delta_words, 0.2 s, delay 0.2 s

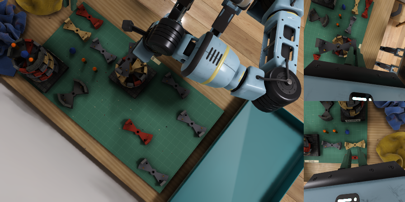R -286 919 503, -20 90 -38, -88 0 47, 18. L -45 858 332, -37 90 24, 57 1 82, 7. Base. Camera 1080, -1 98 18, 100 1 0

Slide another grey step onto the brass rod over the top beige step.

R right 1 L down 13 away 1 tipaway 0 close 7 B500500500
